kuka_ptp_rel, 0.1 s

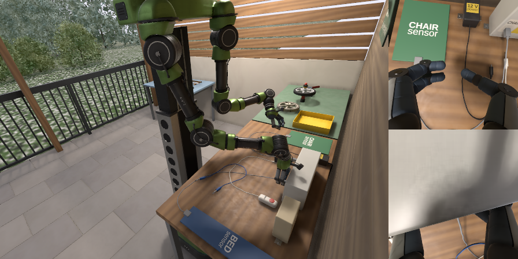R joints -29 13 72 22 -61 116, 523 35 844, 15 -18 -97, -13 -98 16, 10, tips 0 -12 126, 12 15 131, -12 14 131. L joints 57 -9 103 51 -110 30, 390 418 927, 59 -1 -81, -2 -100 0, 26, tips 0 22 129, 12 -21 131, -12 -21 130. Torso joints 754. Base. Camera 634 -726 1574, -57 65 -50, 78 61 -9

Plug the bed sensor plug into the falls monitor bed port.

R: PTP_REL {A1 0.03, A2 0.03, A3 -0.07, A4 0.03, A5 0.01, A6 -0.04}
R: GRIP(12.5)
R: SET_thumb({thumb_x 0.0, thumb_y -1.3, thumb_z 0.1})
R: SET_index({index_x 0.0, index_y 1.3, index_z 0.3})
R: SET_middle({middle_x 0.0, middle_y 1.1, middle_z 0.1})
L: PTP_REL {A1 -0.05, A2 0.01, A3 -0.01, A4 -0.01, A5 0.03, A6 0.03}
L: GRIP(26.3)
